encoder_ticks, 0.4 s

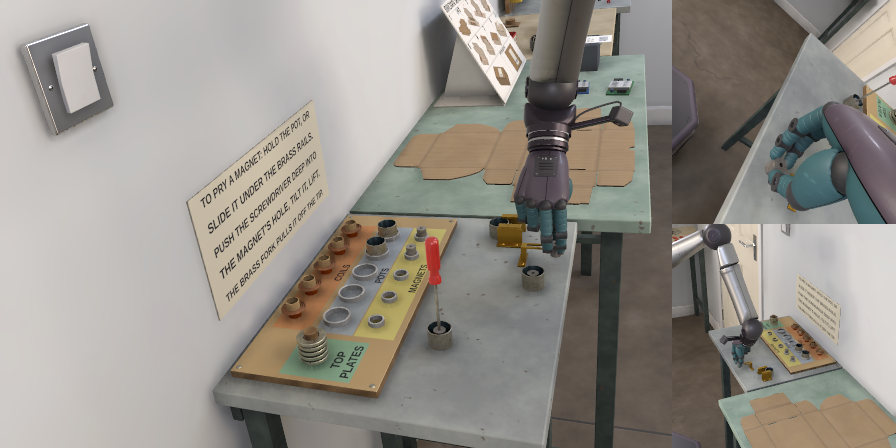R joints 20 65 -20 92 -127 -66 12, 413 -150 26, 0 0 -100, -9 100 0, 7, tips 16 37 123, 24 60 125, 6 59 125, -10 41 57, -22 41 52. Torso joints 787. Base. Camera 242 772 554, 46 -77 -44, -88 -44 -15
2273,2789,1822,3097,599,1302,2183,7,16,37,123,24,60,125,6,59,125,-10,41,57,-22,41,52,787,0,0,2048

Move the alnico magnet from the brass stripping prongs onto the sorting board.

2247,2719,1815,3133,678,1313,2303,0,17,51,118,23,54,123,6,52,122,-11,43,56,-22,42,51,787,0,0,2048
